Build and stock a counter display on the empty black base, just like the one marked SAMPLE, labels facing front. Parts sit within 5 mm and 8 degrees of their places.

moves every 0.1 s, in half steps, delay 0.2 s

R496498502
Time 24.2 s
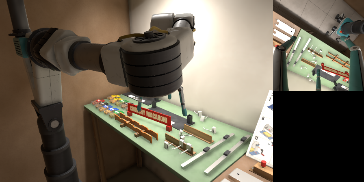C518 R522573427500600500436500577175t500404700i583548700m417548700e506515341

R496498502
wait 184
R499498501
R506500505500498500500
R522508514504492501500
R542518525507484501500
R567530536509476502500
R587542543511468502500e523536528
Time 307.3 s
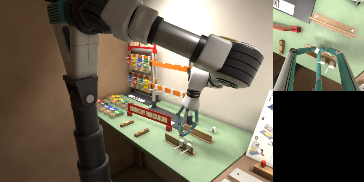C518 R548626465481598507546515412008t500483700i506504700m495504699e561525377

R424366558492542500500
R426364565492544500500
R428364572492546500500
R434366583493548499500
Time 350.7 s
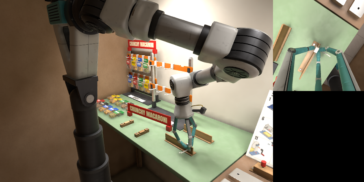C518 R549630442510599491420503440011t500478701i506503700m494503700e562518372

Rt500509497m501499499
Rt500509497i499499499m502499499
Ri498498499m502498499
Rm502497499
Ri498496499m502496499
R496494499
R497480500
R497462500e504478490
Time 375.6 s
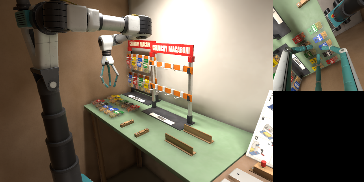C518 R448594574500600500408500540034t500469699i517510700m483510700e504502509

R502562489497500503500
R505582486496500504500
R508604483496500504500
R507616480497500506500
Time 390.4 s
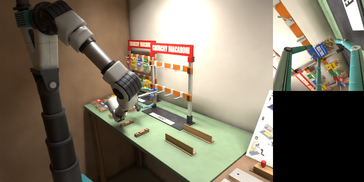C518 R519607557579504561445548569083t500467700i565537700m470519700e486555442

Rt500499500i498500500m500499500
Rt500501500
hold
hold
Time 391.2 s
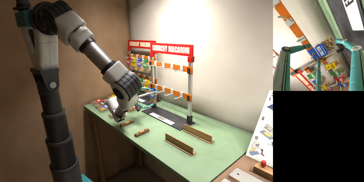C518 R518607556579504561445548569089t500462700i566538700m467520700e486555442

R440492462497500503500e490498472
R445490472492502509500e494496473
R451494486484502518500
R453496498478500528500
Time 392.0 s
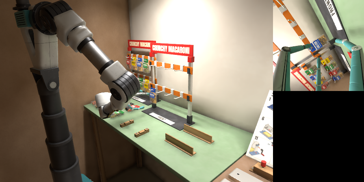C518 R503607549578522559439547564089t500462700i566538700m467520700e484554435

R451510558446498570500e531494573
R456512565443498573500
R464514573445498574500
R470514578445496574500
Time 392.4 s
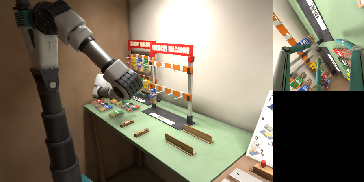C518 R495611554564560547425539553089t500462700i566538700m468520700e487553441

R479514581445496574500
R488512580446496572500
R496510574453498565500
R499506564461498556500
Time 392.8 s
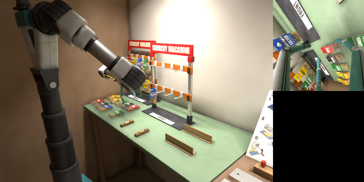C518 R490616565535590525412522542089t500462700i566538700m468520700e492552461

R500504548470500543500
R499502534479500530500
R498500520490500518500
R498498509495500509500
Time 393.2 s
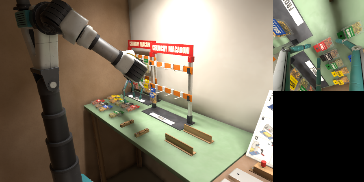C518 R488619574504600502408503539089t500462700i566538700m468520700e493548481

hold
hold
hold
hold
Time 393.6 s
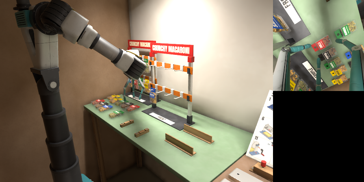C518 R488619576496600497408498539089t500462700i566538700m468520700e493546487

R496516499
R493536499
R490554496
R490564496
R490562496
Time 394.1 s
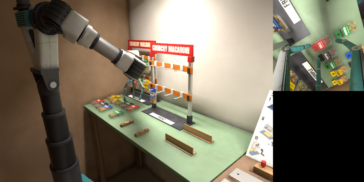C518 R487621576496600497408497539089t500462700i566538700m468520700e492547487

R491558498
R493548499
R496540499
R496526499501502499500
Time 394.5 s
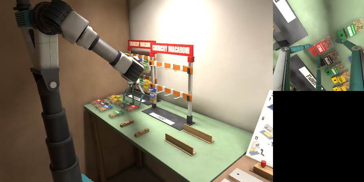C518 R486631576496600497408498539089t500462700i566538700m468520700e489550487

hold
hold
hold
hold
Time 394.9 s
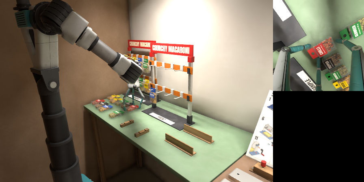C518 R486637576496600497408498539089t500462700i566538700m468520700e488552487

Rt500506500i494496501m506496500
Ri493496501
Rt500506500i494496501m506496500
Rt500506500i495497500m506496499
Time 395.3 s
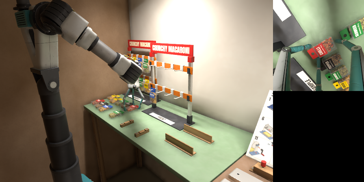C518 R486637576496600497408498539082t500465700i563536700m471518700e488552487

Rt500507499i494497500m507495498
Rt500508499i493496500m508495498
Rt500508499i492495501
Rt500509498m507495498
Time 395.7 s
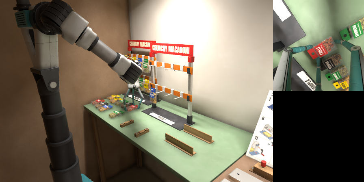C518 R486637576496600497408498539075t500469700i561535700m474515700e488552487

Rt500509498m507494498
Rt500509498
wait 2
R497474500
R499452499
R497432495503500497500
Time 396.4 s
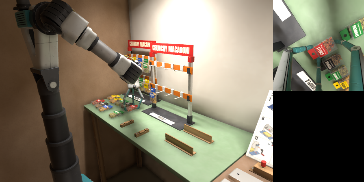C518 R486637575496600497408498539075t500470700i561536700m474516700e488552487

R495428485507500493500
R490430469512500484500
R489436452518500473500t500502500i495496500
R486436431527500460500t500504500
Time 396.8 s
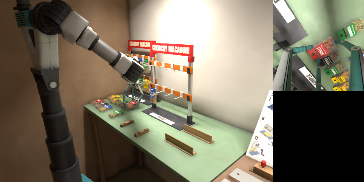C518 R486629575498600499408498539072t500472699i561536700m475514699e490550484

R487434413537500450500t500506500
R494430398543500439500t500507499
R504430391549500434500t500508499i494495501m505497499
R515436393550502432500t500507498
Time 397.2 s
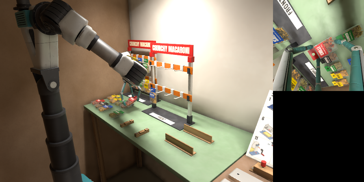C518 R486619567516598512409511540072t500471700i562537699m476513699e493550469

R523444402551502433500
R534456417550500435500
R542470432549500436500t500498500
R547484448542498441500t500497500m501499500
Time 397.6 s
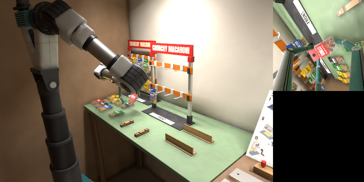C518 R491608551549580535417531547069t500475700i563537699m479511699e492549444

R547494462537498447500t500497500m501500500e490480443
R554502476530498457500i494496501m501502500
R560506487525498466500t500502499i496498500m503502499
R559506494517498475500t500505499
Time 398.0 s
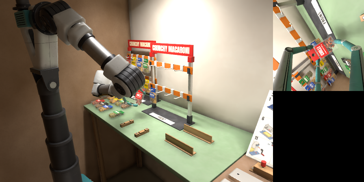C518 R500602543570550551429543556070t500471700i562535700m478509699e489546429

R549506499512498484500
R531502501
Rt500501501
hold
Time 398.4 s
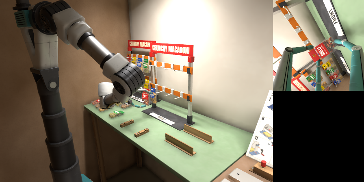C518 R510602542576532556436547560070t500473699i563537699m479511698e489545427

R500498500t500502501
Rt500503500
Rt500504499
R499498499499502499500
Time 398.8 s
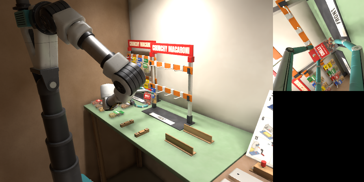C518 R512602542576530557436547561070t500472700i563537699m480511698e489544427

R505498497497510500500
R511496494496518502500
R518496492495526503500
R522496490495532503500
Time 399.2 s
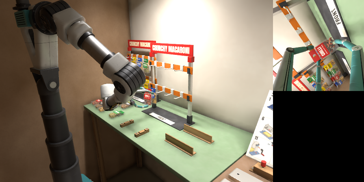C518 R513603542577531556437547562069t500474700i564537699m480512698e489544427

R523498489492534503500
R525498487492534503500
R522498487492534503500
R522498490493532502500
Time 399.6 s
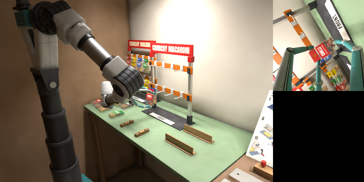C518 R517603539584534542446548569069t500474700i564537699m480512698e487549431

R518498492494524500500e497516530
R514498496497516500500
R510500501
R507500504
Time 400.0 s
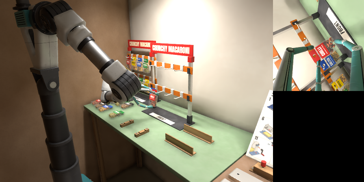C518 R521603537589536526458551575069t500474700i564537699m480512698e485554437

R507504507501502499500
R509506508504502496500
R512510511507502490500
R515512513509500487500
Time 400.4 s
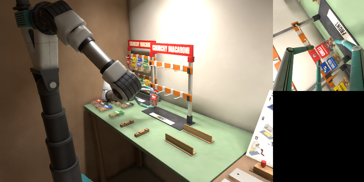C518 R523603537590536523460551576069t500474700i564537699m480512698e485554439

R518512516512500484500
R521510516513498482500
R522508517514498481500
R521506519514498481500
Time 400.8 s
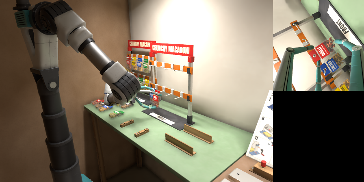C518 R526605539592530524464550579069t500474700i564537699m480512698e484556441

R518506516513500482500
R515506513510500485500
R508504509
R503502505
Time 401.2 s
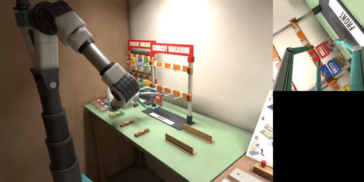C518 R530606542595518526468547583069t500474700i564537699m480512698e483558444

hold
hold
Rt500499500
Rt500499499
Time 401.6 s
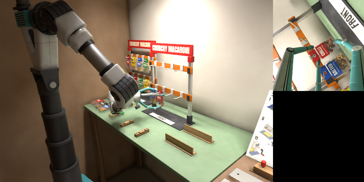C518 R531606543595514526470546584069t500474700i563537699m480512698e482559445

Rt500496499i503502500m495503500
Rt500494500
Rt500492500i508506498m494503500
Rt500493501i504503500m493504501
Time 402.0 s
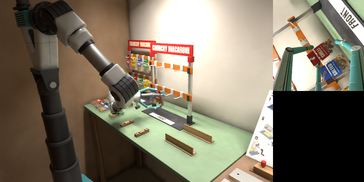C518 R531607543595514526470546584069t500472699i561535700m480512698e482559445

Rt500494500i500500501m493504501
Rt500497500i498498501m494503501
Rt500499500
Rt500501500
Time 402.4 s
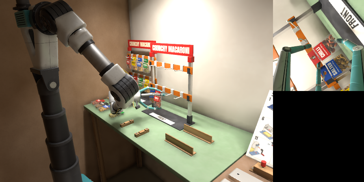C518 R531607543595514526470546584088t500462700i568540699m470517699e482559445

hold
hold
hold
hold
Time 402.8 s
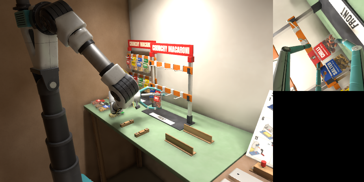C518 R531607543595514526470546584089t500462700i566539699m468518699e482559445

hold
hold
hold
hold
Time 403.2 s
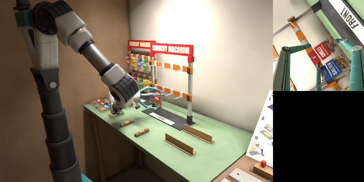C518 R531607543595514526470546584089t500462700i566539699m468518699e482559445

hold
hold
hold
hold
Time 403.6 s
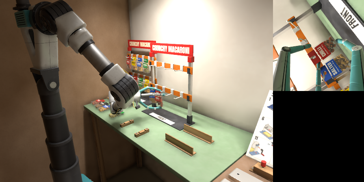C518 R531607543595514526470546584089t500462700i566539699m468518699e482559445

hold
hold
hold
hold
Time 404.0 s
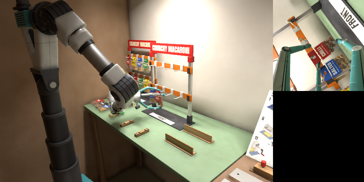C518 R531607543595514526470546584089t500462700i566539699m468518699e482559445

hold
hold
hold
hold
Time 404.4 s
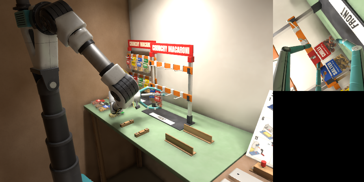C518 R531607543595514526470546584089t500462700i566539699m468518699e482559445

hold
hold
hold
hold
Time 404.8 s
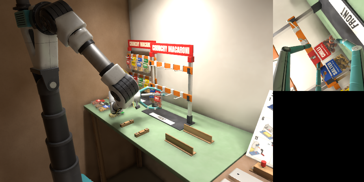C518 R531607543595514526470546584089t500462700i566539699m468518699e482559445

R497500500504498496500
R497502500505496491500
R497504500507496490500
R497502503508496488500
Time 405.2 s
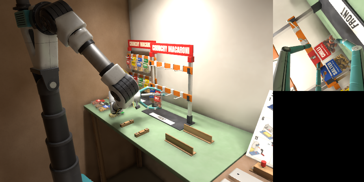C518 R531606543595513527470545584089t500462700i566539699m468518699e482559445

R499502501509496490500
R497504503509496490500
R499504501509496490500
R497504503508496488500
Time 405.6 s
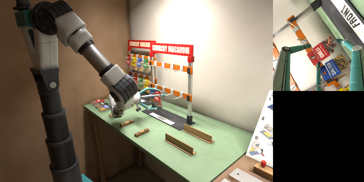C518 R531607543595507529471544585089t500462700i566539699m468518699e482560446

R499504501509494487500m500502501
R499504501508494488500m500503501
R497504500508494488500m501504501
R496504502507492490500m503504500
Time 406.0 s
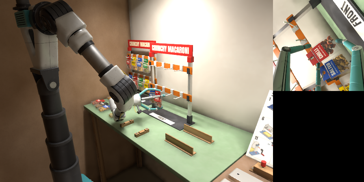C518 R532607544595500531472541587089t500462700i566539699m466518699e481561447

R496500502505490494500
R496496502503486497500m501499499
R496496499501484499500m499497499
R494496497499482499500
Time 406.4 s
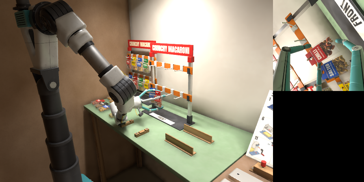C518 R531608544593493535470539587090t500462700i566539699m468522700e480561448

R493496496499482499500
R491494495496484499500
R491494492494486500500
R488496489490486499500
